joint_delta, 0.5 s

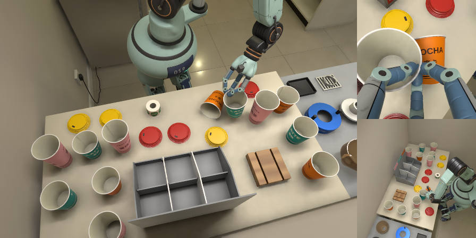R joints -29 25 130 -58 49 -89, 334 33 110, 14 -60 -79, -97 9 -24, 0, tips 0 -7 146, 5 4 146, -6 4 146. Torso joints 280. Base. Camera 637 -426 823, -39 28 -88, 58 82 0

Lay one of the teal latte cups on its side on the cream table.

R680388611237226576500t500510495i491492494m508492494 B500500500
